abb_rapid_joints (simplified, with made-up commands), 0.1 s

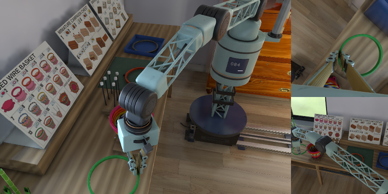R joints 25 75 29 0 73 -55, 1052 -467 84, 5 -2 -100, 50 -86 4, 9. Torso joints 161. Base. Camera 1506 -341 859, -74 -15 -66, -20 98 0
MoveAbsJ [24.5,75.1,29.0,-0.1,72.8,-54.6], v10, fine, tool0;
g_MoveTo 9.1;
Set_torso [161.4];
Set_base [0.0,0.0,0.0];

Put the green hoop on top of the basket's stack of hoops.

MoveAbsJ [24.5,73.6,26.7,-0.2,76.8,-54.6], v300, fine, tool0;
g_MoveTo 0.0;
